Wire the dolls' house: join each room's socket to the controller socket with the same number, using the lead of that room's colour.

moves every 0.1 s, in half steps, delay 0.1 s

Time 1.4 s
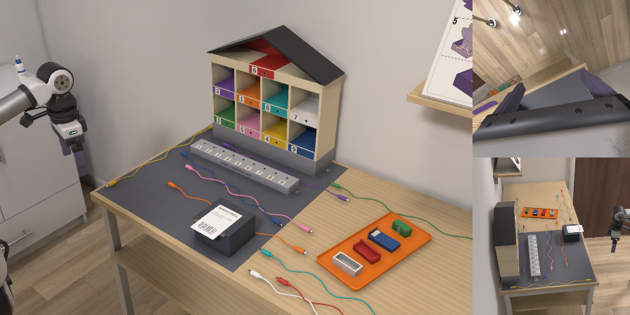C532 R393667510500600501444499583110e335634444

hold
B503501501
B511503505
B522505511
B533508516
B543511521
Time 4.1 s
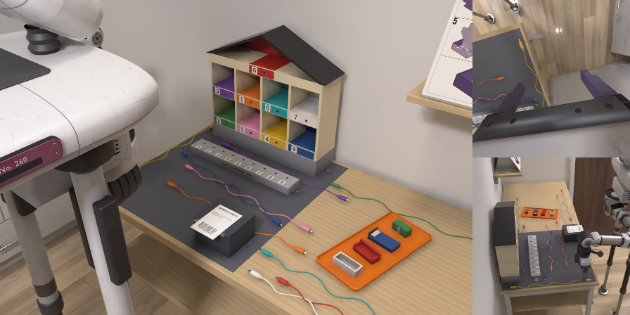C532 R393667585500600501424499565110e355634506

R499498499500612500460
R500500500500614500500
R500502500500614500460
R500500500500614500460
R500498500500614500460e500492497
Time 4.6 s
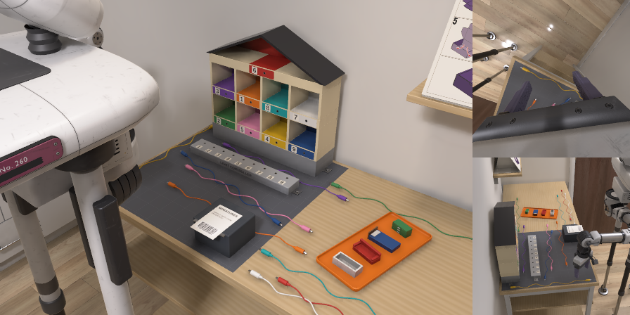C532 R393667585499600501516500599070e355627504

R500500500500616500460e501482496
R500500500500614500465
R500500500500614500500
R500500500500614500500
R500500500500616500500e500498500
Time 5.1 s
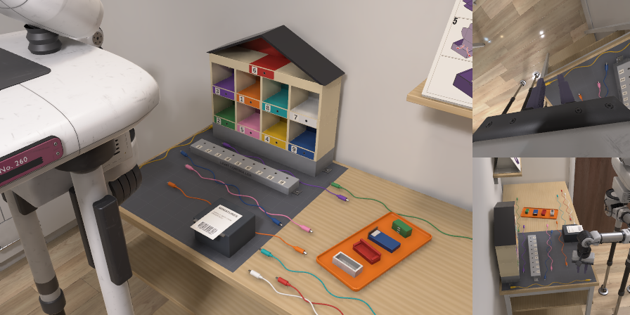C532 R393667585499600501593500538026e355626504

R500500500500616500500e501484496
R500500500500614500500
R500500500500614500500
R504498499501608499500
R527488484508580492500
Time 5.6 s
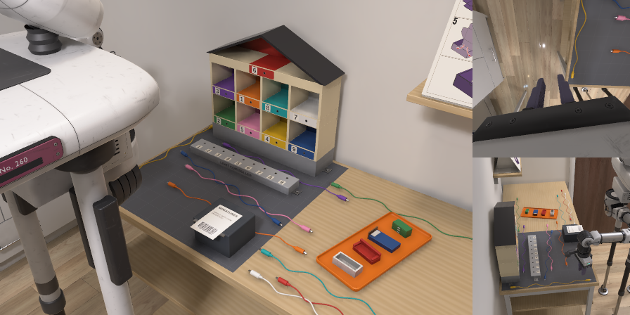C532 R393667585499600501586501449026e355626504

R550478468513548484500
R564472459516528479500
R565474458517524477500
R564474459516524476500
R567474459513526476500
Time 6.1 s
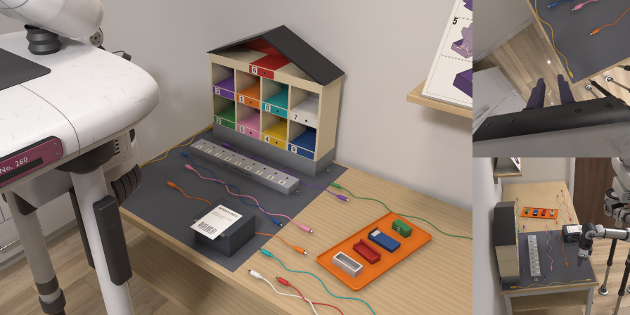C532 R407662576516598511551501414026e349632496

R567472459511526475500
R567474459511526475500
R564474459509524475500
R565474458507524473500
R565474458507526473500
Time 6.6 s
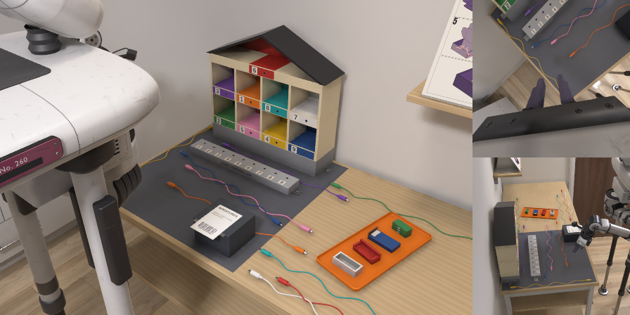C532 R423655565540591514531501405026e347641493

R567474459507526473500
R565474460504526473500
R565474460503526472500
R567474459501526473500
R564474459501526473500
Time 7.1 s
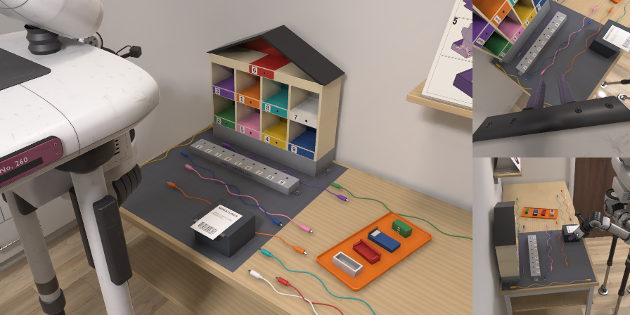C532 R440648554563578505508500400026e349652496

R562474460500524472500
R555476465499522476500
R537486477499514484500
hold
hold
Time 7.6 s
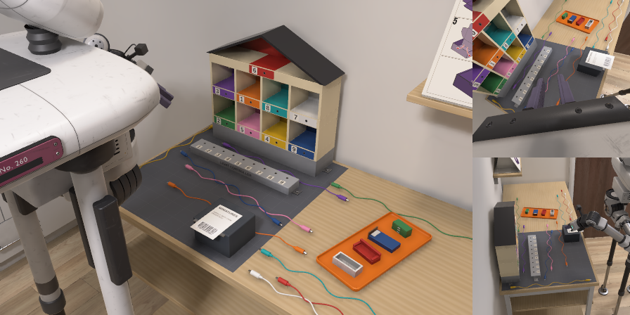C532 R453643545576564493490500400026e353659501

hold
hold
R500526514503508514500
R501550527503516528500
R504564535504520535500
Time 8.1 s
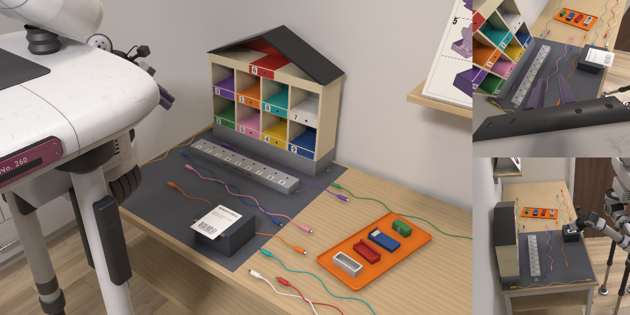C532 R453648548569571490485500401026e355656505

R503564537506522534500
R500564534508522534500
R500564534508520534500
R501564535511520534500
R501564535513520533500
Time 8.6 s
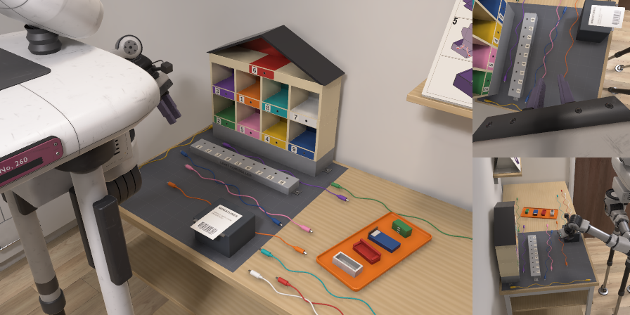C532 R454665557542589485466500406026e362649516

R501564535513520533500
R503564534514520531500
R503564534516520533500
R501562533517520531500
R500562534518520530500
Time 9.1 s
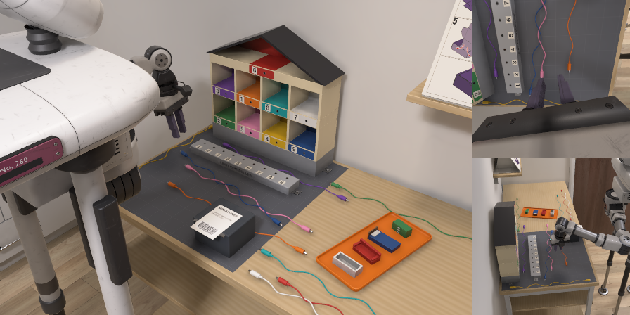C532 R454681566513599492450500414026e371644525

R501564535518520530500
R501564535520520528500
R503562534521520527500
R501562533521520527500
R503558531521520524500
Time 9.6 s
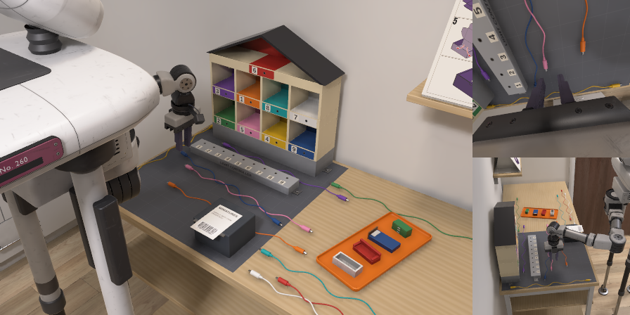C532 R455698575488599510435500424026e379642531

R500536520516512516500
R499512507
hold
hold
R506514494508502511494
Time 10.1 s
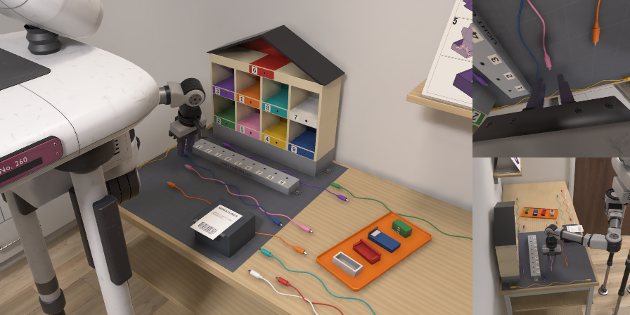C532 R455702578482597517431500428026e382642532

R508526489520502523500
R511532489525502528500
R508532492524500527500
R506534492524502524500
R504534493520502520500
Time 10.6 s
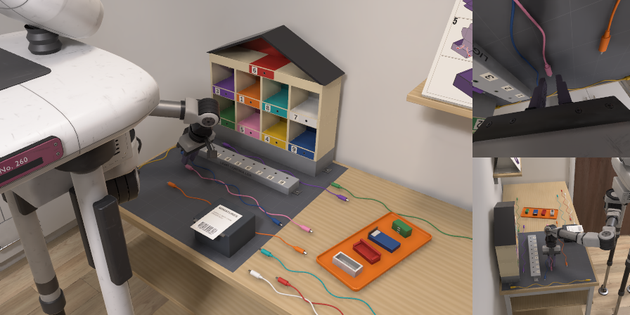C532 R457709576465587534430500428020e389640537

R503528497511500511500
R500522500504500504500
hold
hold
hold
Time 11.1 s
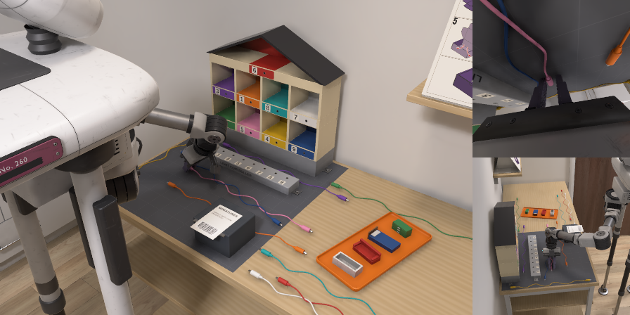C532 R457714575459581541430500429020e395641539

R500504500499500501480
hold
hold
R500504500499500499500
hold
hold
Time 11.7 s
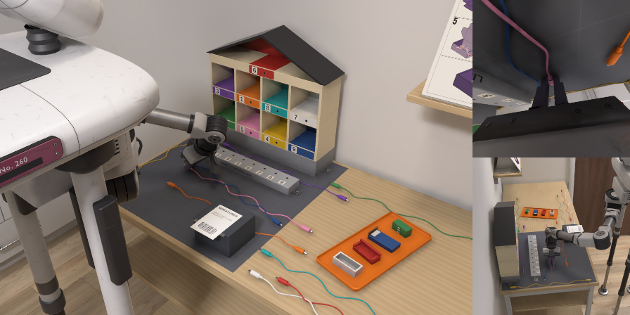C532 R457714575459581541429500429011e395641539

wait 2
R499480499
R499458499497498497500e496464496
R500448500489496489500e487452490
R504456499479492479500e473466484
R510462496475490472500e466496483
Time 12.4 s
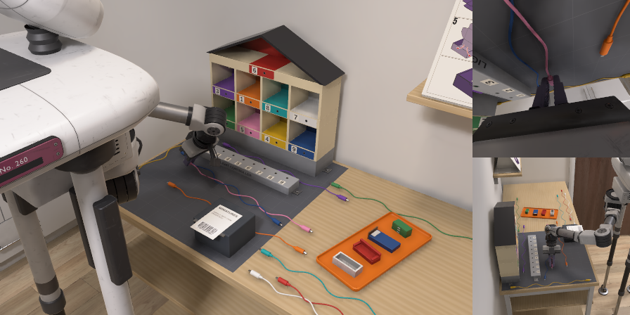C532 R457707575462585536431500428011e392634537

R513466493475488469500e463512483
R516470490475488469500
R520472489476488470500
R523478486477490469500
R527480484477490469500
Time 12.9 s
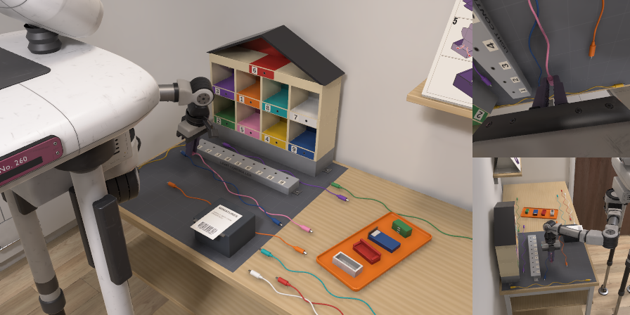C532 R461699573482597514438500422011e386637535

R527484482476490467500
R528486483479488467500
R530490482479488467500
R531492480479490467500
R531494480480490466500
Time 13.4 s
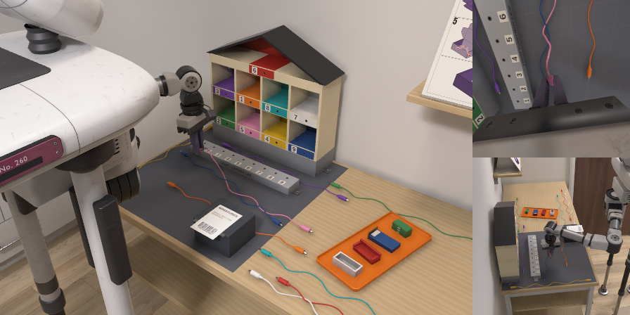C532 R468695568513599492447500416011e380648531

R531496483480488466500
R533498484482488465500
R534498486482490465500
R535498487482490465500
R535500490483490466500
